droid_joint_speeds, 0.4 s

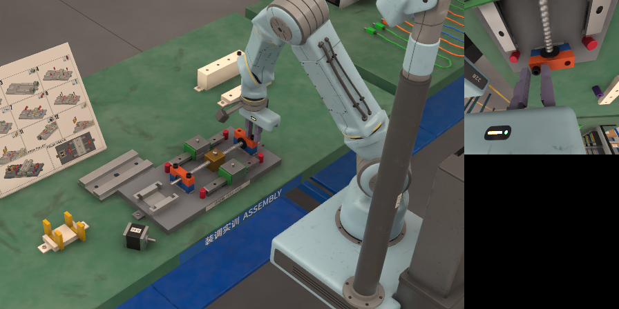R joints -38 30 -43 130 29 39 45, 435 28 79, 0 1 -100, 100 2 0, 18. Torso joints 525. Base. Camera -554 1141 1217, 53 -56 -63, -70 -71 4

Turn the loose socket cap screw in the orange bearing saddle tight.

[0.48, -0.18, 0.68, 0.03, -0.50, -0.25, -1.56, 0.74, 0.000, 0.000, 0.000, 0.000]
